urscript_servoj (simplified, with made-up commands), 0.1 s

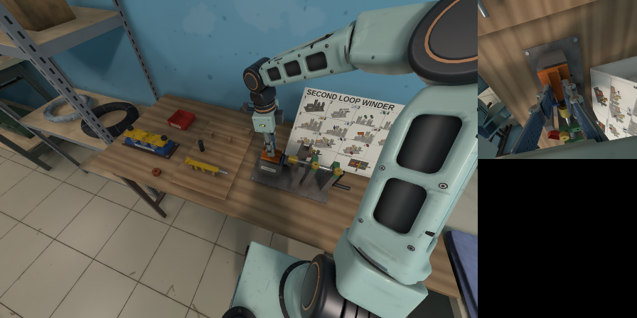R joints 6 35 52 104 -41 70 -27, 432 190 138, 1 -26 -97, 100 1 1, 22. Torso joints 343. Base. Camera -10 160 641, 56 21 -80, 34 -94 0
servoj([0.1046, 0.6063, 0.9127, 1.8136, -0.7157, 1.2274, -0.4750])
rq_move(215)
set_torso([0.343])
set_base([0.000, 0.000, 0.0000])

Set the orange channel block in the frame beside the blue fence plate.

servoj([0.1007, 0.6120, 0.9075, 1.8178, -0.7213, 1.2202, -0.4694])
rq_move(255)
set_base([0.000, 0.000, -0.0002])
